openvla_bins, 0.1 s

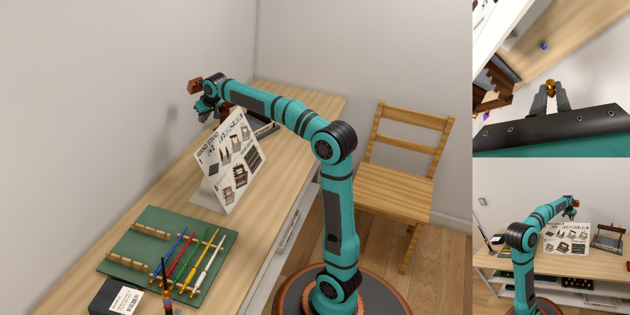R -144 -170 1865, -29 51 81, -79 35 -51, 17. Camera 2004, 2 -80 -60

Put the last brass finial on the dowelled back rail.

135 119 143 128 135 133 0
